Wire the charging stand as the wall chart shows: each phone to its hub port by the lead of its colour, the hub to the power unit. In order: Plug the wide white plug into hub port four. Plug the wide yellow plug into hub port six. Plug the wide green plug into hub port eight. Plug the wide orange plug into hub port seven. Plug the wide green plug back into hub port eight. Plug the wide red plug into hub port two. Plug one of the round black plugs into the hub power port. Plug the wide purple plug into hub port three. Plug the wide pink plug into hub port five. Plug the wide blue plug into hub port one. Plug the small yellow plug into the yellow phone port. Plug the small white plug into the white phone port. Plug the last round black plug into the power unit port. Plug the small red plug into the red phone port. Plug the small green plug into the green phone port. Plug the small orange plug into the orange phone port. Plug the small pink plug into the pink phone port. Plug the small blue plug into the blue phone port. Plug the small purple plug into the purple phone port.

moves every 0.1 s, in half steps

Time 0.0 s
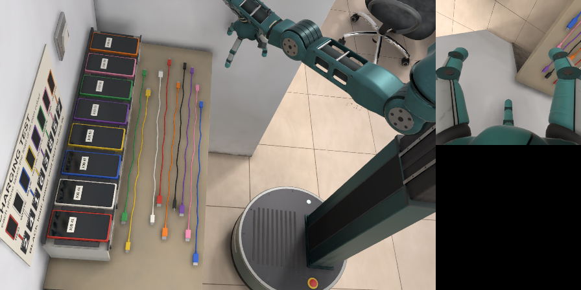C560 R563774495500600500400500506148t500416653i573542653m427542653e588705448

hold
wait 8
R498502499500498500500
R489508491502488497500t500506500i495497500m505497500
R479514484503474495500t500512500i490494500m510494500
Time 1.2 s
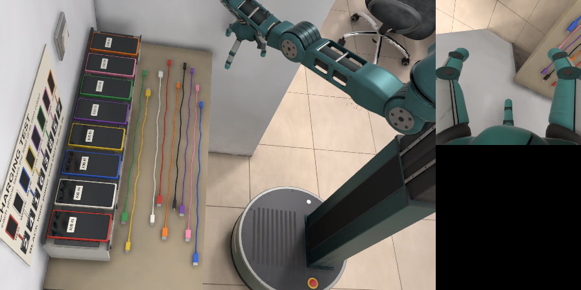C560 R561775494501600501400501499145t500419653i570540653m430540653e588706447

R469520475504460491500t500511500i490494500m510494500
R461522468506452487500t500509500i491495500m509495500
R458522459510446485500t500506500i491495500m509495500
R458522451513446484500t500505500i491495500m509495500
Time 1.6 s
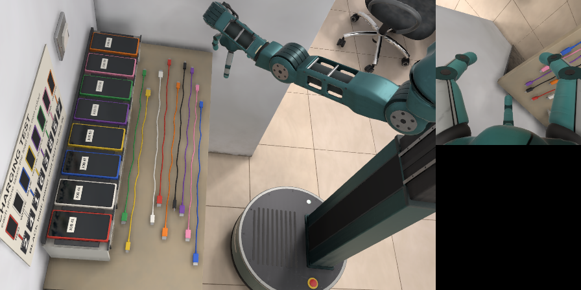C560 R554780487510599508407512464118t500431653i558533653m442533653e583717437

R459520442514446483500t500505500i491495500m509495500
R460514436515446484500t500507500i491495500m509495500
R467510426518446483500t500508500i491495500m510495500
R470508417520446484500t500508500i490494500m510494500
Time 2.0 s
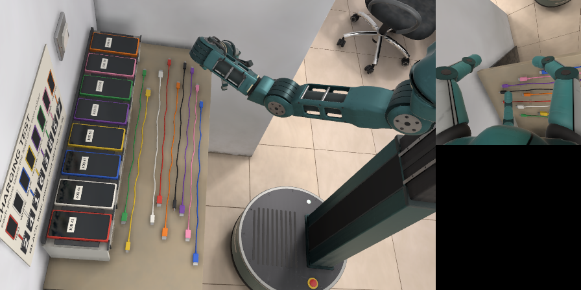C560 R546783473516596525431528434096t500440653i547527653m453527653e583734419

R475502410522448488500t500508500i490494500m510494500
R479498403522448492500t500508500i490494500m510494500
R487494399522446495500t500508500i490494500m510494500
R491490396522446495500t500508500i489494500m511494500
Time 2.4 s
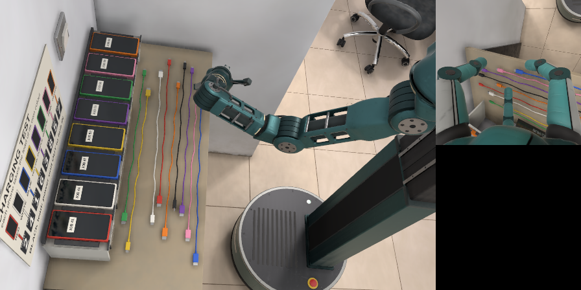C560 R542781453507589545463544418072t500449653i535520653m465520653e592751400

R495486397521446497500t500511500i489494500m511494500
R498484396522446500500t500512500i489493500m511493500
R502484397521446501500t500513500i489493500m511493500
R506482399518444502500t500513499i488493499m512493499
